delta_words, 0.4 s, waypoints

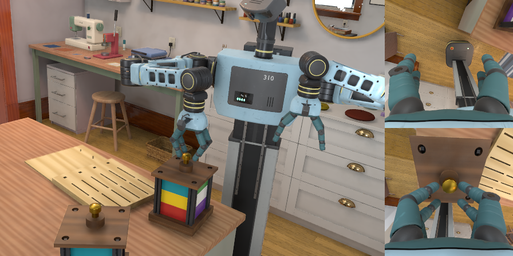R 34 500 1083, 0 100 0, -92 0 40, 33, tips 18 -24 131, 19 24 131, -19 25 131, -19 -24 131. L 348 435 1089, 0 100 0, -96 0 29, 112, tips 19 66 131, 19 -66 131, -19 -66 131, -19 66 131. Base. Camera 712, 3 36 93, 100 -8 0

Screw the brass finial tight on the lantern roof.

R left 17 near 1 ccw 55 open 1t500499500i500500500m500500500r500500500 L right 0 tipaway 0 B500500500
